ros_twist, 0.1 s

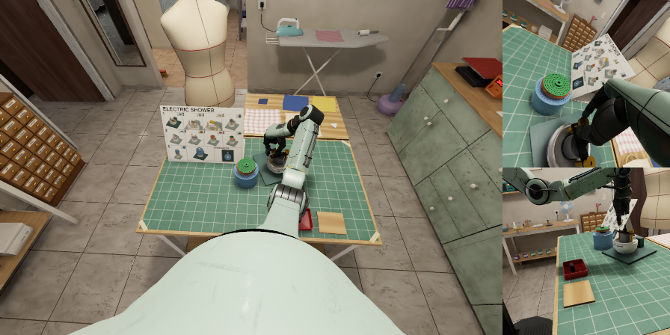R 719 -71 1037, -1 0 -100, 45 89 -1, 9, tips 19 36 148, 21 74 150, 8 54 76, -13 52 67. Camera 103 3 1750, 58 3 -81, 5 -100 0

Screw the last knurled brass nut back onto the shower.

twist: {linear: {x: 0.003, y: 0.002, z: -0.038}, angular: {x: 0.00, y: 0.00, z: 0.00}}
gripper: {position: 0.000}
thumb: {thumb_x: 0.000, thumb_y: 0.000, thumb_z: 0.000}
index: {index_x: 0.000, index_y: 0.000, index_z: 0.000}
middle: {middle_x: 0.000, middle_y: 0.000, middle_z: 0.000}
ring: {ring_x: 0.000, ring_y: 0.000, ring_z: 0.000}
